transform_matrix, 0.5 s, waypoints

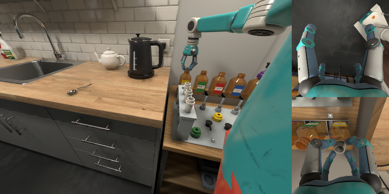R 386 -711 212, 0 -1 -100, 96 -28 0, 35, tips 0 -24 123, 25 0 123, 0 24 123, -25 0 123. L 507 315 290, 0 0 -100, 0 -100 0, 126, tips 0 73 123, 73 0 123, 0 -73 123, -73 0 123. Base. Head -47 33. Camera 137 -65 411, 57 -61 -54, -73 -68 0
right matrix: 0.278 0.960 -0.001 0.386 0.960 -0.278 -0.011 -0.711 -0.011 0.002 -1.000 0.212; gripper: 0.035; thumb: 0.000 -0.024 0.123; index: 0.025 0.000 0.123; middle: 0.000 0.024 0.123; ring: -0.025 0.000 0.123
left matrix: 1.000 0.000 -0.002 0.507 0.000 -1.000 0.000 0.315 -0.002 0.000 -1.000 0.290; gripper: 0.126; thumb: 0.000 0.073 0.123; index: 0.073 0.000 0.123; middle: 0.000 -0.073 0.123; ring: -0.073 0.000 0.123
base: 0.000 0.000 0.000
head: -0.821 0.575

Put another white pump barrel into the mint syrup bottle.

right matrix: 0.268 0.963 -0.002 0.359 0.963 -0.268 -0.003 -0.655 -0.004 -0.001 -1.000 0.240; gripper: 0.039; thumb: 0.000 -0.026 0.123; index: 0.027 0.000 0.123; middle: 0.000 0.027 0.123; ring: -0.026 0.000 0.123
left matrix: 1.000 0.000 -0.001 0.506 0.000 -1.000 0.000 0.315 -0.001 0.000 -1.000 0.290
base: 0.001 0.000 0.000
